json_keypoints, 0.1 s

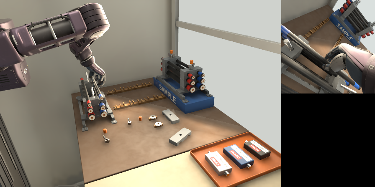R 373 98 127, -28 1 -96, 96 0 -28, 10, tips 12 27 104, 19 49 105, 5 50 105, -8 34 48, -18 34 43. Base. Camera 284 -857 529, 28 85 -44, 94 -34 -7
{"arm": {"points": [406.9, 97.1, 242.1, 359.1, 97.9, 131.0, 387.7, 97.9, 122.7], "thumb": [12.3, 27.1, 104.3], "index": [19.3, 49.4, 105.3], "middle": [5.2, 49.7, 104.7], "ring": [-8.1, 34.0, 48.0], "little": [-18.0, 34.2, 43.5]}, "base": [0.0, 0.0, 0.000]}

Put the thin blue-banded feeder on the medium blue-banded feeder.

{"arm": {"points": [406.7, 96.8, 237.4, 364.1, 98.4, 124.8, 383.3, 98.5, 119.3], "thumb": [14.6, 47.9, 96.5], "index": [17.7, 38.7, 101.4], "middle": [4.6, 40.2, 100.2], "ring": [-8.1, 34.1, 47.8], "little": [-17.7, 34.2, 43.5]}, "base": [0.2, 0.0, 0.000]}
